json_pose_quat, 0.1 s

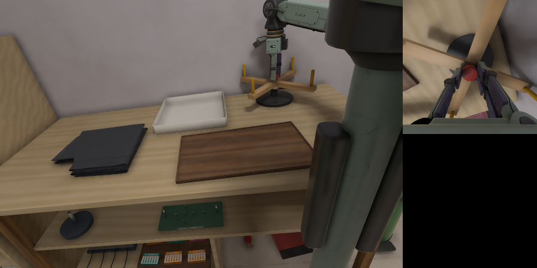R 858 130 117, 0 0 -100, 96 -29 0, 32. Base. Camera -95 243 417, 84 21 -51, 16 -98 -15
{"arm": {"position": [0.858, 0.130, 0.117], "rotation": [0.000, 0.804, 0.595, 0.001], "gripper": 0.032}, "base": [0.000, 0.000, 0.000]}

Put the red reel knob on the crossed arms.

{"arm": {"position": [0.857, 0.130, 0.115], "rotation": [0.001, 0.926, 0.376, 0.001], "gripper": 0.000}}
